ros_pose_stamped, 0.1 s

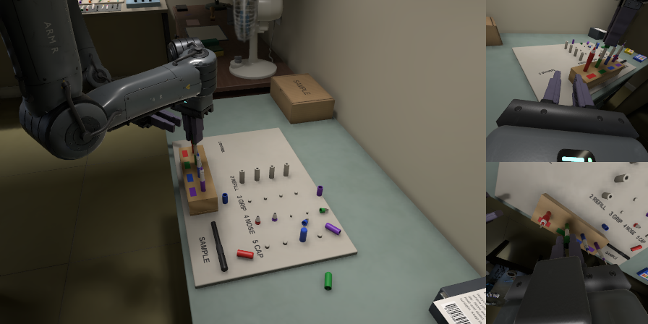R 210 37 929, 0 0 -100, 73 -68 0, 13. L 161 197 876, 80 -57 -21, -58 -82 0, 26. Base. Camera 176 -724 1409, 17 78 -60, 98 -20 0
right_pose: {position: {x: 0.2098, y: 0.0371, z: 0.9289}, orientation: {x: -0.917, y: -0.398, z: 0.002, w: 0.000}}
right_gripper: {position: 0.0127}
left_pose: {position: {x: 0.1609, y: 0.1970, z: 0.8761}, orientation: {x: 0.740, y: -0.234, z: 0.600, w: 0.193}}
left_gripper: {position: 0.0257}
base: {forward: 0.0000, left: 0.0000, turn_left: 0.000}

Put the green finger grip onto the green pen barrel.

right_pose: {position: {x: 0.2098, y: 0.0371, z: 0.9244}, orientation: {x: -0.917, y: -0.398, z: 0.001, w: 0.001}}
right_gripper: {position: 0.0078}
left_pose: {position: {x: 0.1612, y: 0.1968, z: 0.8759}, orientation: {x: 0.740, y: -0.234, z: 0.600, w: 0.193}}
base: {forward: 0.0001, left: -0.0001, turn_left: 0.001}
